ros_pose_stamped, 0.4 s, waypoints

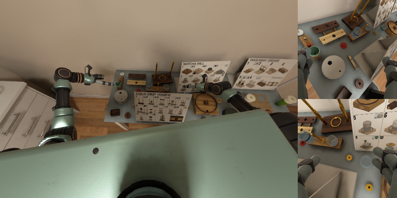R 473 -397 244, 60 22 -77, 5 -97 -23, 96, tips 0 -59 145, 12 55 146, -12 55 146. L 574 216 316, 26 -70 -67, -75 -58 31, 126, tips 0 75 145, 12 -74 147, -12 -74 147. Base. Camera 113 -11 891, 42 -7 -90, -16 -99 0
right_pose: {position: {x: 0.4730, y: -0.3970, z: 0.2443}, orientation: {x: -0.941, y: 0.014, z: -0.316, w: 0.119}}
right_gripper: {position: 0.0964}
right_thumb: {thumb_x: 0.0000, thumb_y: -0.0589, thumb_z: 0.1454}
right_index: {index_x: 0.0115, index_y: 0.0546, index_z: 0.1464}
right_middle: {middle_x: -0.0115, middle_y: 0.0546, middle_z: 0.1464}
left_pose: {position: {x: 0.5741, y: 0.2156, z: 0.3156}, orientation: {x: 0.844, y: -0.349, z: 0.278, w: 0.298}}
left_gripper: {position: 0.1261}
left_thumb: {thumb_x: 0.0000, thumb_y: 0.0751, thumb_z: 0.1454}
left_index: {index_x: 0.0115, index_y: -0.0741, index_z: 0.1465}
left_middle: {middle_x: -0.0115, middle_y: -0.0741, middle_z: 0.1465}
base: {forward: 0.0000, left: 0.0000, turn_left: 0.000}

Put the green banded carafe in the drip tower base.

right_pose: {position: {x: 0.4887, y: -0.4262, z: 0.1764}, orientation: {x: -0.969, y: 0.013, z: -0.248, w: 0.005}}
right_gripper: {position: 0.0760}
right_thumb: {thumb_x: 0.0000, thumb_y: -0.0473, thumb_z: 0.1455}
right_index: {index_x: 0.0115, index_y: 0.0446, index_z: 0.1465}
right_middle: {middle_x: -0.0115, middle_y: 0.0446, middle_z: 0.1465}
left_pose: {position: {x: 0.5746, y: 0.2159, z: 0.3153}, orientation: {x: 0.844, y: -0.349, z: 0.278, w: 0.298}}
base: {forward: 0.0001, left: 0.0001, turn_left: 0.000}
